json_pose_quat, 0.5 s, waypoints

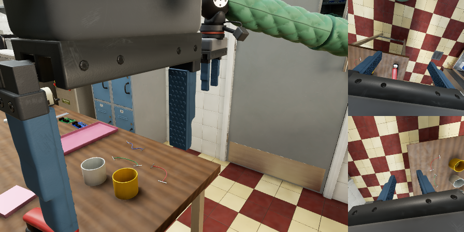R 797 -271 1053, -1 0 -100, -8 100 0, 50. L 612 193 1111, 0 0 -100, 0 100 0, 110. Camera 495 298 1210, 56 -74 -37, -80 -60 -1
{"right": {"position": [0.797, -0.271, 1.053], "rotation": [0.005, 0.038, -0.999, 0.000], "gripper": 0.050}, "left": {"position": [0.612, 0.193, 1.111], "rotation": [0.000, 0.001, -1.000, -0.001], "gripper": 0.110}}

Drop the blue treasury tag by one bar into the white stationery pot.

{"right": {"position": [0.953, -0.202, 0.950], "rotation": [0.001, 0.072, -0.997, 0.000]}, "left": {"position": [0.611, 0.194, 1.109], "rotation": [0.001, 0.000, -1.000, -0.001]}}
